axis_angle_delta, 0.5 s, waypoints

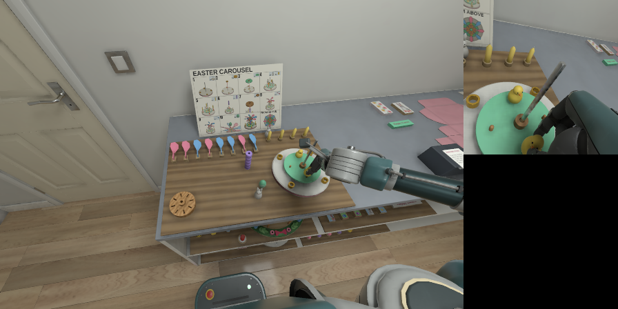R 421 -348 100, 13 14 -98, 71 -71 0, 6, tips 15 32 124, 16 59 126, 7 45 62, -10 43 56, -22 42 51. Base. Camera 126 -17 619, 61 -9 -78, -15 -99 0

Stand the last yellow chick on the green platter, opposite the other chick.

position: -0.1 -0.4 -0.5; gripper: 0.0; thumb: 0.1 1.1 -0.3; index: 0.2 -1.1 -0.4; middle: 0.0 0.0 0.0; ring: 0.0 0.0 0.0; little: 0.1 0.0 0.0
base: 0.0 0.0 0.0
